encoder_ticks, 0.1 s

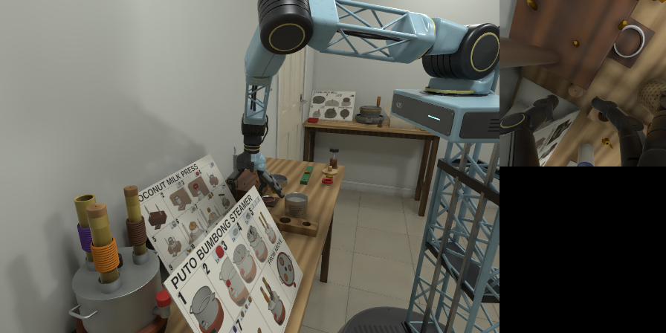R joints -20 78 -49 108 96 46 87, 639 -204 98, 8 -2 -100, -99 -10 -7, 59, tips 0 -56 176, 30 126 156, 0 26 180, -30 126 156. Torso joints 768. Base. Camera 581 897 605, 4 -94 -34, -100 -4 -1
1820,2938,1485,3275,3141,2575,3033,59,0,-56,176,30,126,156,0,26,180,-30,126,156,768,0,0,2048

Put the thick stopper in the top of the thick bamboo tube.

1820,2938,1485,3275,3141,2575,3033,57,0,-58,176,30,126,156,0,21,180,-30,125,156,768,0,0,2048
